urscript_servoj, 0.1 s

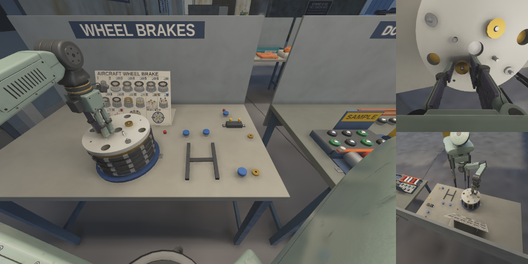R joints -48 115 81 84 65 100 8, 757 14 182, 1 0 -100, -75 -66 -1, 35. Torso joints 620. Base. Head -34 40. Camera 226 -48 509, 63 -43 -64, -56 -83 0
servoj([-0.8392, 2.0140, 1.4157, 1.4686, 1.1427, 1.7496, 0.1467])
rq_move(180)
set_torso([0.620])
set_base([0.000, 0.000, 0.0000])
set_head([-0.5991, 0.6987])

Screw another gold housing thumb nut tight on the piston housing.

servoj([-0.8398, 2.0221, 1.4273, 1.4634, 1.1277, 1.7424, -0.3743])
set_head([-0.5979, 0.6987])
